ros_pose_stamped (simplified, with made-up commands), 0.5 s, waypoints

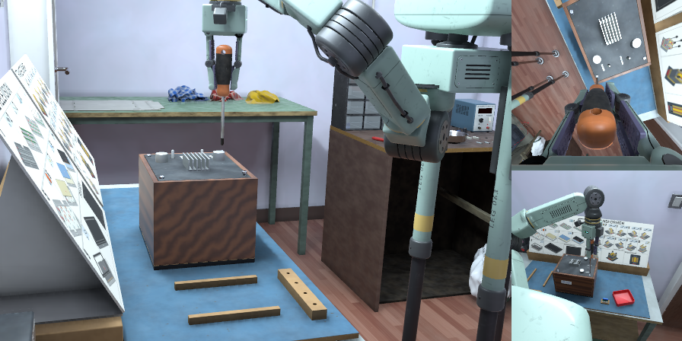R 611 -105 323, -1 0 -100, 94 -33 0, 29. Base. Camera 869 1120 441, -25 -94 -24, -97 25 4
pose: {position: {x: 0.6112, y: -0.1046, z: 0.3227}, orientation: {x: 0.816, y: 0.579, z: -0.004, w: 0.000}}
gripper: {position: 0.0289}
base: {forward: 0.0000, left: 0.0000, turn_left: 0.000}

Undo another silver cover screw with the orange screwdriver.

pose: {position: {x: 0.6351, y: -0.1066, z: 0.3244}, orientation: {x: 0.998, y: 0.062, z: -0.002, w: -0.001}}
gripper: {position: 0.0003}
base: {forward: -0.0001, left: 0.0001, turn_left: 0.000}
